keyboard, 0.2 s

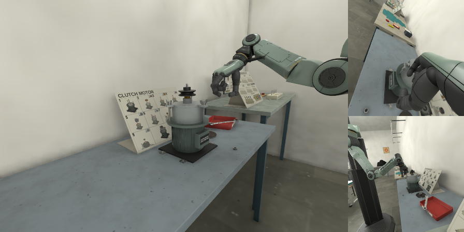R 211 99 696, -10 99 -3, -93 -11 -34, 23, tips 22 27 129, 22 86 130, 8 52 89, -13 48 80. Base. Camera 337, -1 24 97, 100 4 0

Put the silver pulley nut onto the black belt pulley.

> d20 f53 s3 q8 x1
